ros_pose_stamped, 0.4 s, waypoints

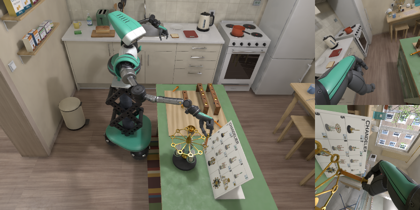R 578 -756 325, 12 -86 -50, 99 14 0, 3, tips 16 32 124, 16 57 125, 7 45 63, -10 43 57, -21 41 51. L 329 401 378, 13 -23 -96, -86 -50 0, 32, tips 15 -14 124, 15 -80 125, 7 -44 74, -10 -40 66, -21 -39 59. Base. Camera 243 -1546 1278, 2 73 -68, 100 1 4
right_pose: {position: {x: 0.5785, y: -0.7559, z: 0.3247}, orientation: {x: 0.570, y: 0.654, z: -0.327, w: 0.375}}
right_gripper: {position: 0.0033}
right_thumb: {thumb_x: 0.0164, thumb_y: 0.0325, thumb_z: 0.1239}
right_index: {index_x: 0.0160, index_y: 0.0566, index_z: 0.1252}
right_middle: {middle_x: 0.0069, middle_y: 0.0450, middle_z: 0.0631}
right_ring: {ring_x: -0.0098, ring_y: 0.0426, ring_z: 0.0570}
right_little: {little_x: -0.0214, little_y: 0.0414, little_z: 0.0515}
left_pose: {position: {x: 0.3293, y: 0.4014, z: 0.3783}, orientation: {x: 0.859, y: -0.494, z: 0.115, w: 0.068}}
left_gripper: {position: 0.0323}
left_thumb: {thumb_x: 0.0149, thumb_y: -0.0144, thumb_z: 0.1245}
left_index: {index_x: 0.0145, index_y: -0.0795, index_z: 0.1249}
left_middle: {middle_x: 0.0065, middle_y: -0.0438, middle_z: 0.0741}
left_ring: {ring_x: -0.0096, ring_y: -0.0400, ring_z: 0.0659}
left_little: {little_x: -0.0214, little_y: -0.0391, little_z: 0.0592}
base: {forward: 0.0000, left: 0.0000, turn_left: 0.000}

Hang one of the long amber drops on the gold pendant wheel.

right_pose: {position: {x: 0.5787, y: -0.7564, z: 0.3106}, orientation: {x: 0.570, y: 0.654, z: -0.327, w: 0.375}}
right_gripper: {position: 0.0000}
right_thumb: {thumb_x: 0.0174, thumb_y: 0.0382, thumb_z: 0.1226}
right_index: {index_x: 0.0165, index_y: 0.0499, index_z: 0.1232}
right_middle: {middle_x: 0.0068, middle_y: 0.0451, middle_z: 0.0640}
right_ring: {ring_x: -0.0102, ring_y: 0.0431, ring_z: 0.0564}
right_little: {little_x: -0.0217, little_y: 0.0414, little_z: 0.0507}
left_pose: {position: {x: 0.3292, y: 0.4015, z: 0.3785}, orientation: {x: 0.858, y: -0.494, z: 0.117, w: 0.069}}
left_gripper: {position: 0.0324}
left_thumb: {thumb_x: 0.0151, thumb_y: -0.0145, thumb_z: 0.1245}
left_middle: {middle_x: 0.0065, middle_y: -0.0433, middle_z: 0.0728}
left_ring: {ring_x: -0.0096, ring_y: -0.0400, ring_z: 0.0657}
left_little: {little_x: -0.0212, little_y: -0.0392, little_z: 0.0592}
base: {forward: 0.0004, left: -0.0002, turn_left: 0.000}
